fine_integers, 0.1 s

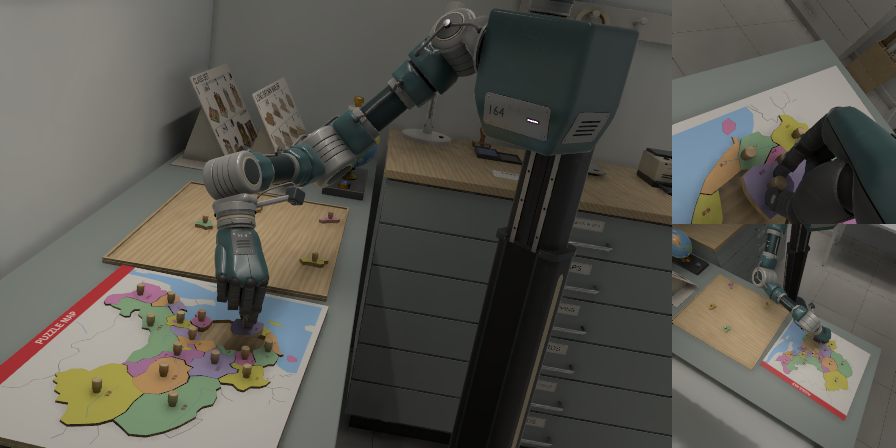R 546 -78 65, -4 -2 -100, 33 94 -3, 1, tips 15 35 125, 16 58 126, 7 44 65, -10 41 58, -22 41 52. Base. Camera 1080 677 564, -63 -70 -33, -76 63 14
54638,-7818,6457,-5185,-30656,345,111,1470,3497,12463,1571,5806,12585,669,4411,6492,-1030,4137,5758,-2166,4062,5244,0,0,0

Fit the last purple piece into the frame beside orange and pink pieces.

54598,-7882,5199,-5256,-30667,339,0,1600,4280,12194,1680,4992,12338,661,4405,6471,-1048,4156,5745,-2128,4062,5228,3,0,4
